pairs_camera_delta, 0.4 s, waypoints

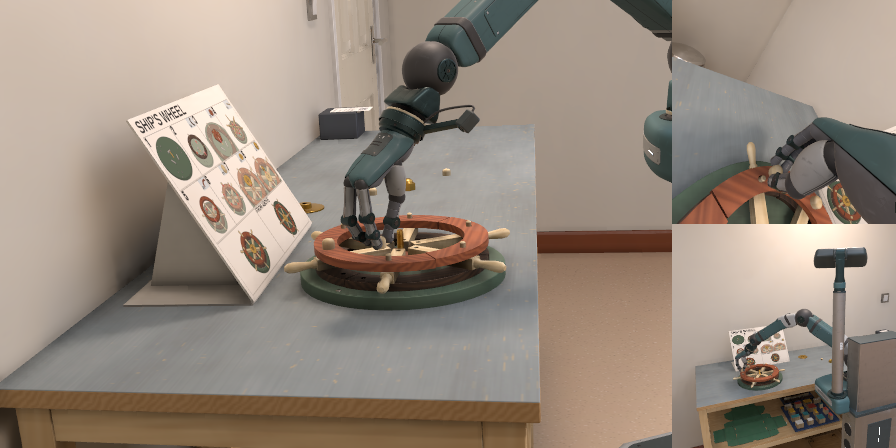R 57 16 1213, 8 97 25, -84 20 -51, 9, tips 15 33 125, 25 56 126, 6 58 125. Base. Camera 417, -7 -97 -25

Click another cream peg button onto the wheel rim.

position x=+9 y=-1 z=+0 rotation rx=+0.0 ry=-0.5 rz=-0.1 grip=-9 thumb thumb_x=+3 thumb_y=+11 thumb_z=-3 index index_x=-2 index_y=-9 index_z=-3 middle middle_x=+0 middle_y=-4 middle_z=-2
